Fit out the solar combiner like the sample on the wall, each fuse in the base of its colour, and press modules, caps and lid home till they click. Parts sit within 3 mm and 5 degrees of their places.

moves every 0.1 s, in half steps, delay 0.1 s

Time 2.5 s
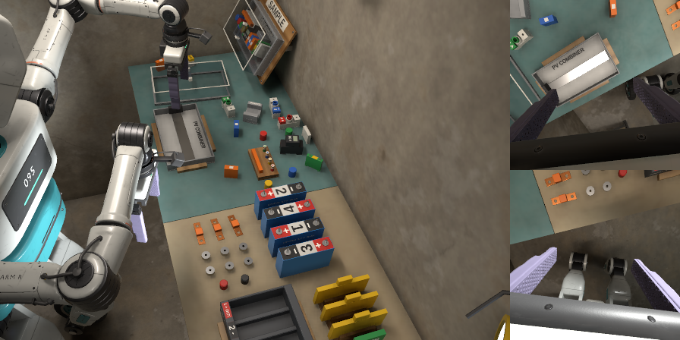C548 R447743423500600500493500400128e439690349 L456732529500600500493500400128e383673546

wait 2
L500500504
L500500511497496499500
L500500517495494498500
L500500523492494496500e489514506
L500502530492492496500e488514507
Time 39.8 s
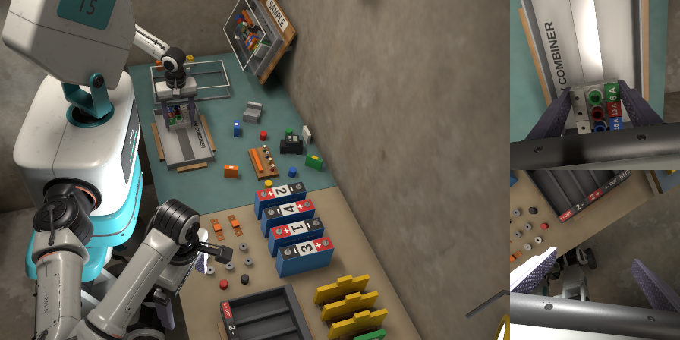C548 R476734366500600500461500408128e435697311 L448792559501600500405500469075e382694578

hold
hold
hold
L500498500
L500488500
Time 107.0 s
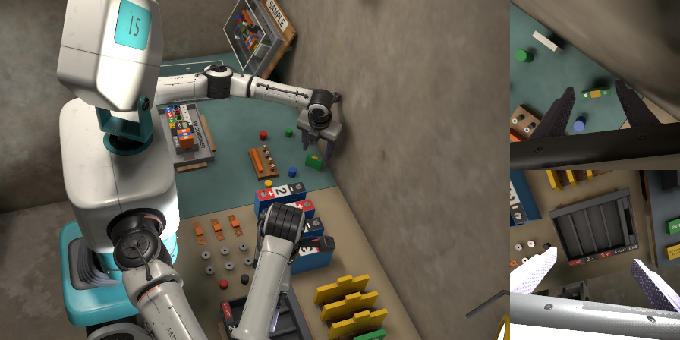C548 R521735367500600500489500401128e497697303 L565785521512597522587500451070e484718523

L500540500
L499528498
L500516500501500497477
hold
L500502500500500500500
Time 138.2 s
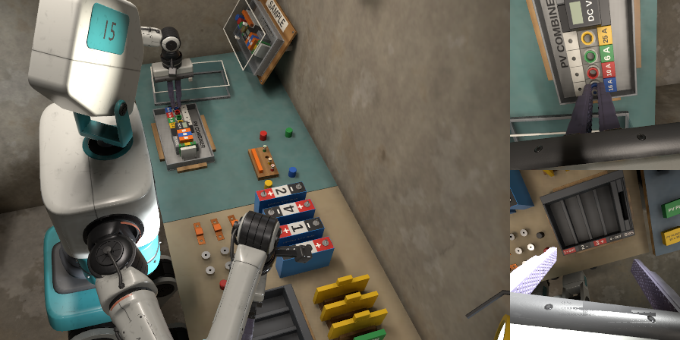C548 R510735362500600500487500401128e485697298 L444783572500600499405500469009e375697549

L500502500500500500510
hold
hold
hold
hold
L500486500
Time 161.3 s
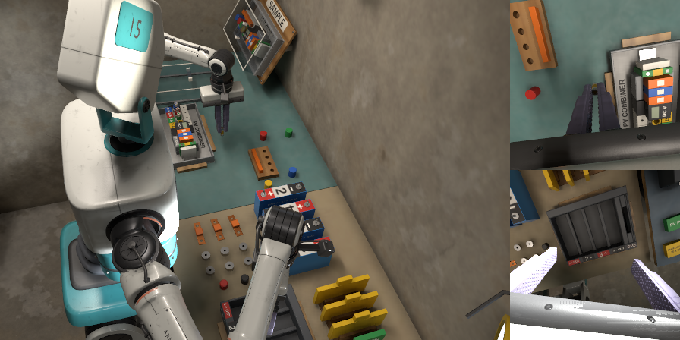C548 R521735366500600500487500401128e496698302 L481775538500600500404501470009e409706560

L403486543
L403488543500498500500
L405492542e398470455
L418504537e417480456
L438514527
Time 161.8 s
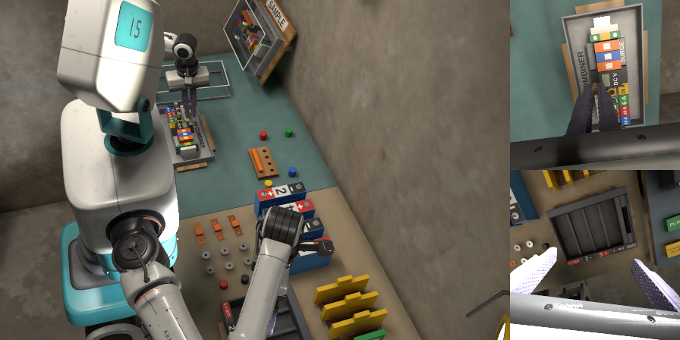C548 R520735366500600500487500401128e496698302 L456772550501600500405501470009e380697550

L461518517
L484516508
L497510503
hold
L500500500
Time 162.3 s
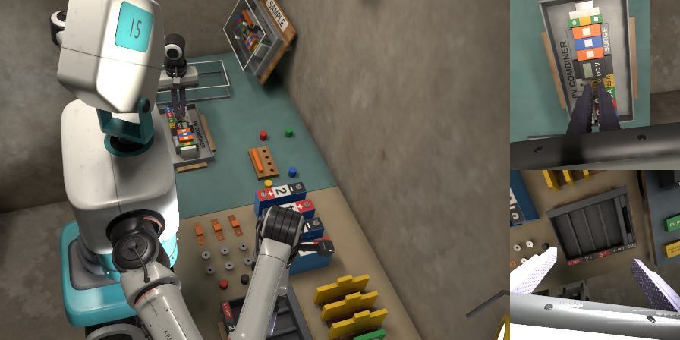C548 R521734366500600500487500401128e496698302 L450776552500600500405500470009e376695547

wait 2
L501504502
L500506504
L499512503
L498516501
L500522500
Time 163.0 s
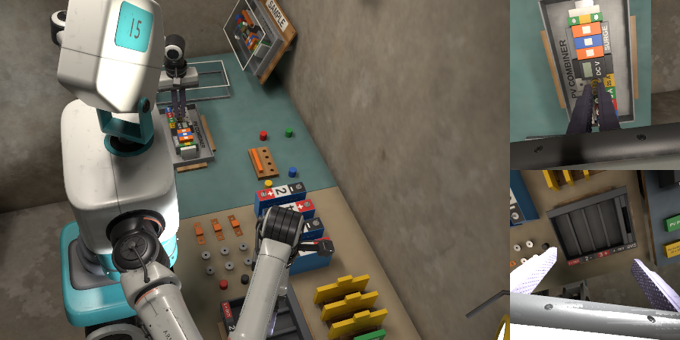C548 R521735366500600500487500401128e496698302 L450778553500600500405500470009e377695547

L500524500
L500522500
L501518502
L500510500
L500504500
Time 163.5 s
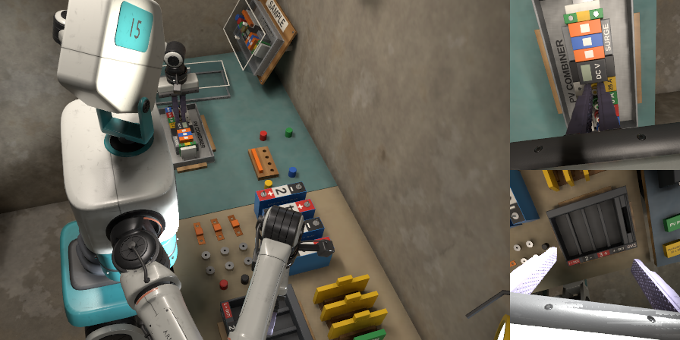C548 R521734366500600500487500401128e496698302 L450783553500600500405500470009e378695548

hold
hold
L500504500500498500510
hold
hold
hold
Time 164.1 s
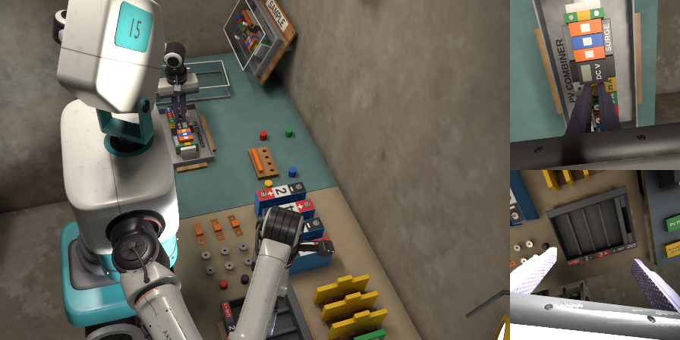C548 R521735366500600500487500401128e496698302 L450784553500600500405500469019e378695548

hold
hold
L500492500
L500478500
L511466496500502500520
L529462487
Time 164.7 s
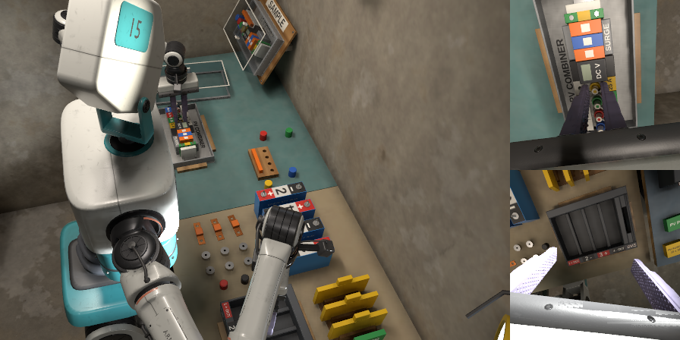C548 R521734366500600500487500401128e496698302 L450780553500600500405500469019e378695548

L555470475498502501500
L578490464498502501500
L595504458500504500500
L601510456
L601512456500502500500
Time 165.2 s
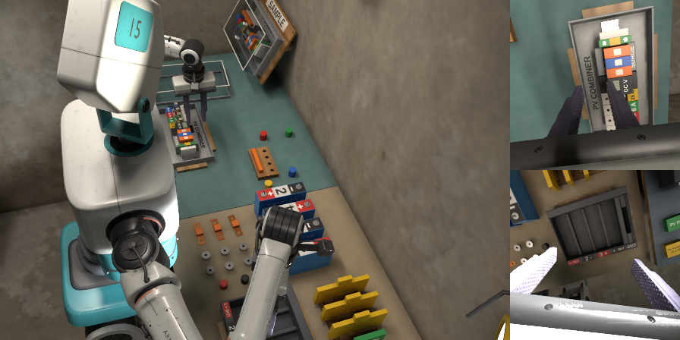C548 R521734366500600500487500401128e496698302 L470776544500600500404500472039e400703558

L601514456500504500500
L601514456e617528510
L602514458499504498500e611522499
L602514458501504497500
L600516454499504498500
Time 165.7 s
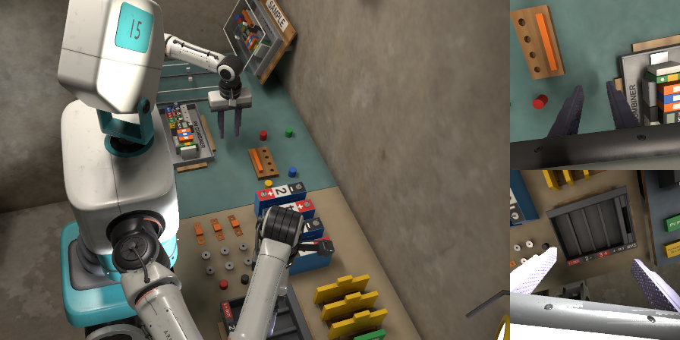C548 R521734366500600500487500401128e496698302 L498780532500600500403499475039e432711560

L601516456500504500500
L601514456501504497500
L601514456501504497500
L601514456499504498500
L600514459499504498500
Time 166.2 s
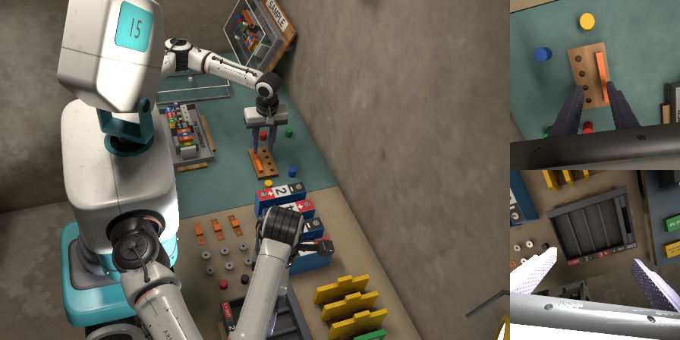C548 R520734366500600500487500401128e496698302 L526784519499600500402499478039e461717548

L594514461501504497500
L575510468e564494448
L550506479e542496463
L527502492e517498483
L507504497e505498496
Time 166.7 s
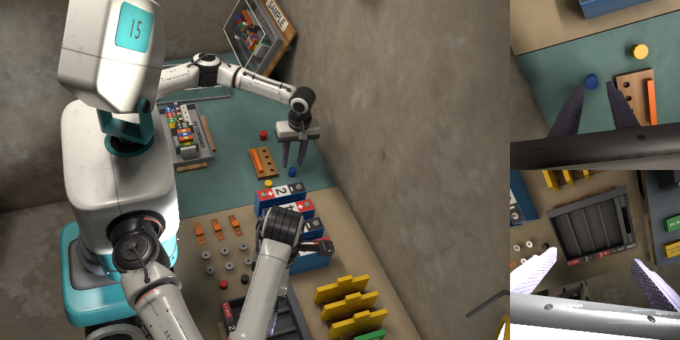C548 R521734366500600500487500401128e496698302 L546787510499600500402499480039e476717536

Le500504500
hold
hold
L501500502500502500500
hold
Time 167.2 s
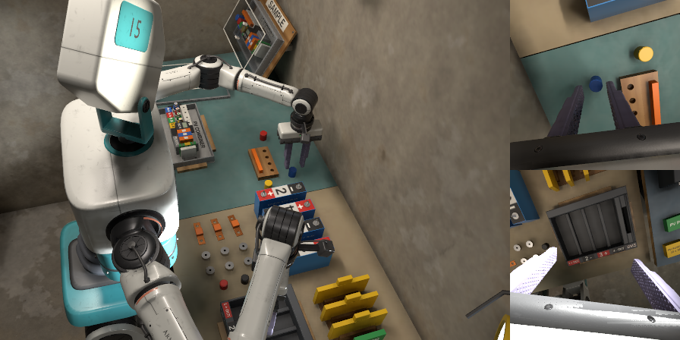C548 R521735366500600500487500401128e496698302 L546787510500600500402500480039e476717536

L500500500500500500500
L499508498
L497526499
L497538499
L498538501
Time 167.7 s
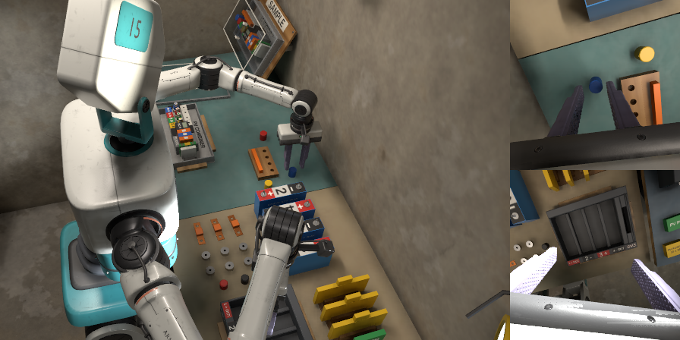C548 R521735366500600500487500401128e496698302 L546791510500600500402500481039e475720535

L498528501
L500516500
L500508500
hold
hold
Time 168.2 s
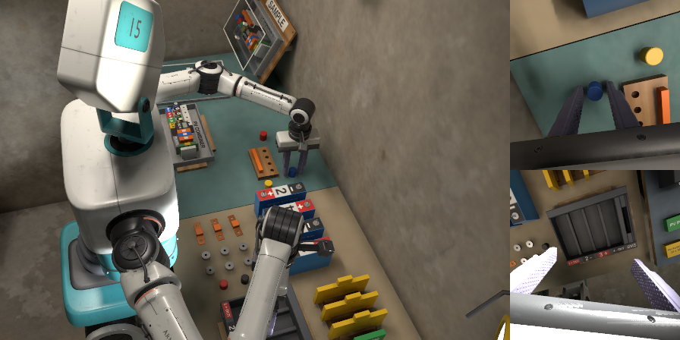C548 R521735366500600500487500401128e496698302 L546796510500600500402500481039e475722535

L500500500500502500476
hold
hold
hold
hold
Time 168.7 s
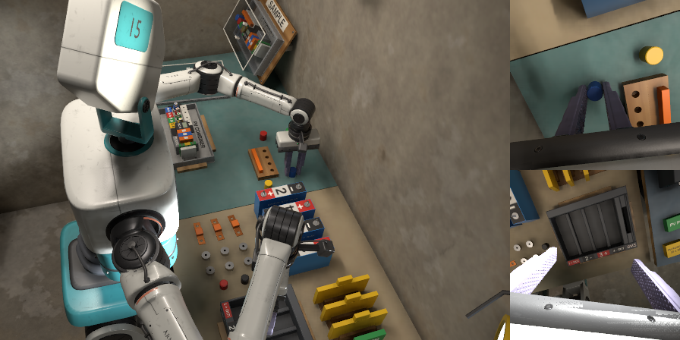C548 R521735366500600500487500401128e496698302 L546796510500600500402500482024e475722535

hold
L500496500
L500486500
L497474503
L483462511500498500500
L465456521
